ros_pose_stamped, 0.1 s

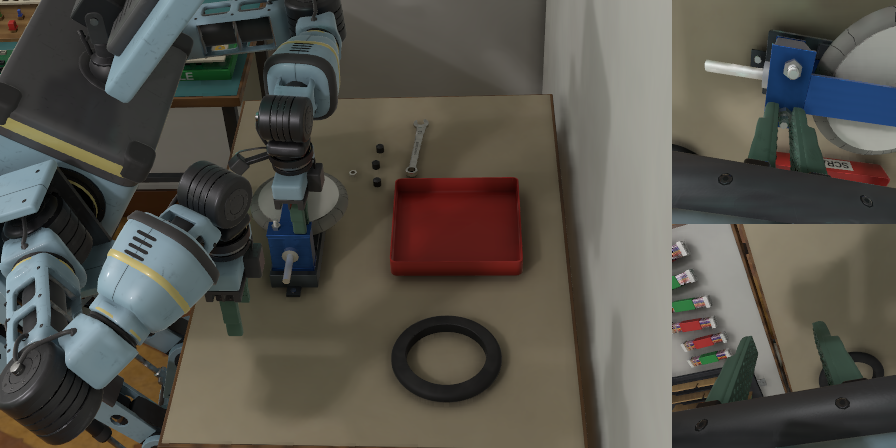R 357 -340 236, 0 0 -100, 0 100 0, 52. L 396 -33 124, 0 0 -100, 6 100 0, 12. Base. Camera 679 -1379 1322, -12 74 -66, 99 9 -9
right_pose: {position: {x: 0.3569, y: -0.3402, z: 0.2356}, orientation: {x: 0.000, y: -1.000, z: 0.000, w: 0.002}}
right_gripper: {position: 0.0523}
left_pose: {position: {x: 0.3962, y: -0.0334, z: 0.1240}, orientation: {x: 0.032, y: 0.999, z: -0.002, w: 0.001}}
left_gripper: {position: 0.0118}
base: {forward: 0.0000, left: 0.0000, turn_left: 0.000}

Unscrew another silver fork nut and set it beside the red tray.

right_pose: {position: {x: 0.3570, y: -0.3400, z: 0.2358}, orientation: {x: 0.000, y: -1.000, z: 0.000, w: 0.003}}
left_pose: {position: {x: 0.3971, y: -0.0328, z: 0.1239}, orientation: {x: -0.207, y: 0.978, z: -0.001, w: 0.002}}
left_gripper: {position: 0.0000}
base: {forward: 0.0002, left: 0.0001, turn_left: 0.000}
